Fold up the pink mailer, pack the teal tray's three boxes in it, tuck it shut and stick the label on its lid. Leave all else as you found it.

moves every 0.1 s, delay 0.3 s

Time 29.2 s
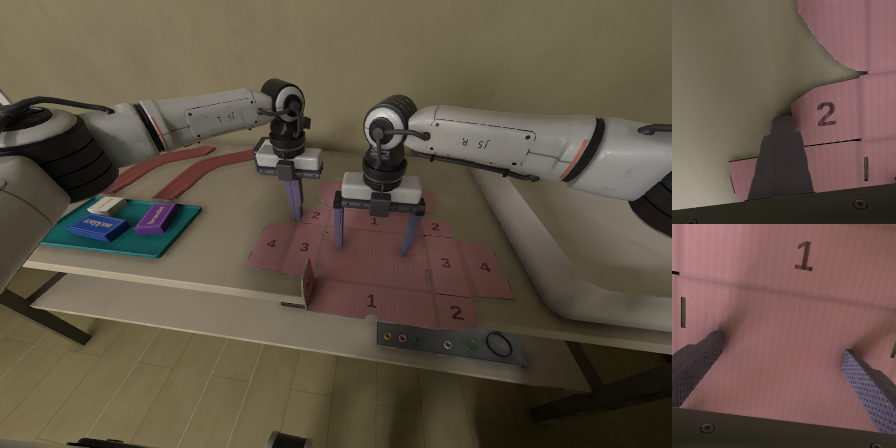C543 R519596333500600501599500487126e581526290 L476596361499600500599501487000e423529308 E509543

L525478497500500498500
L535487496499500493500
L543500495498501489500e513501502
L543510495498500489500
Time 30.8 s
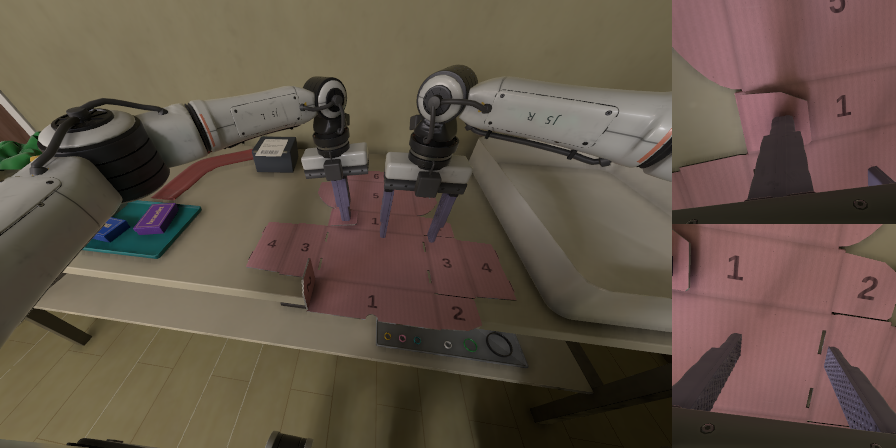C543 R543587336501600500599499487088e597522281 L504590356517599498598483487000e435527309 E509543

R544508519500500500460 L521490465501500508540
R531518517500500500460 L529504462501500507540
R517524513500500499460 L530514464500500506540
R507517508500500499460 L527527472500500504537
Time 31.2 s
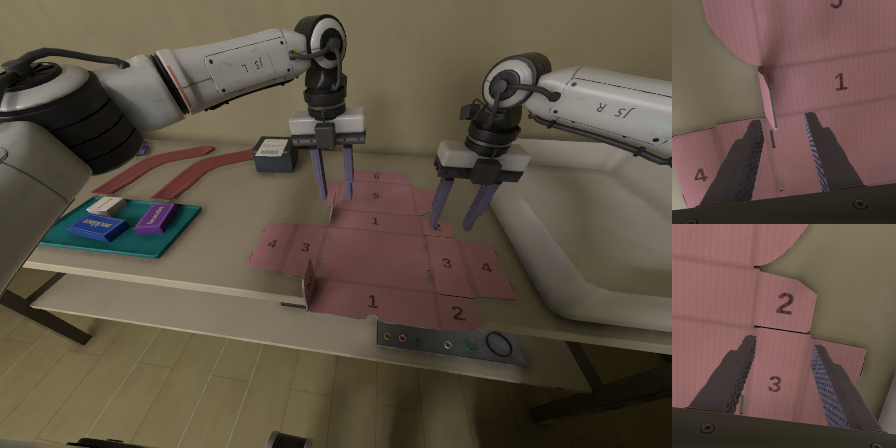C543 R563585341500600500599500487049e604523278 L502575351508600500599492487052e436519308 E509543

R502506503501500499468 L523537481
L513536490
R499500500500501500500 L504531496499500500500e504511502
R499500500 L500523500e500508501
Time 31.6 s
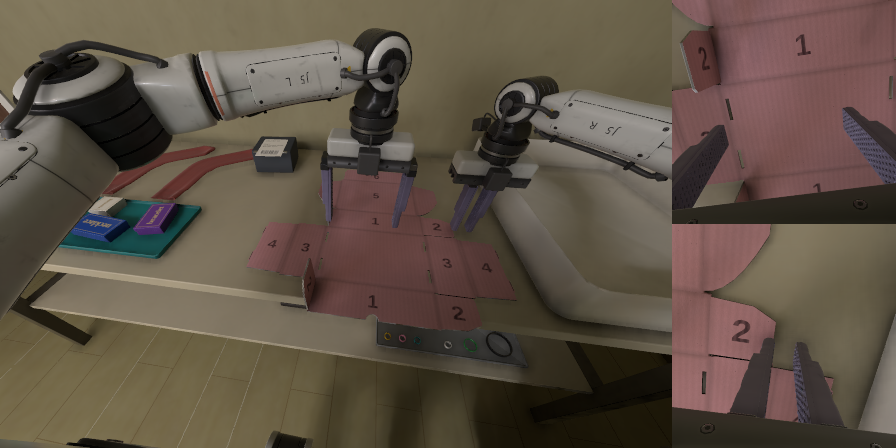C543 R573593347500600499599500487000e604527279 L516584335498600501599502487128e447521308 E509543

L500516501
L500513500
L499513500
L499513500
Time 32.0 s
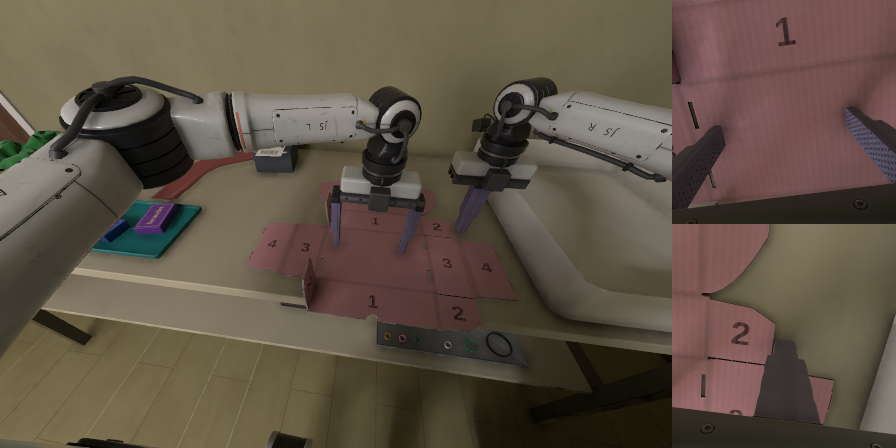C543 R572593347500600500599500486000e604527279 L518595333498600500599502487128e448525309 E509543

hold
hold
hold
hold
hold
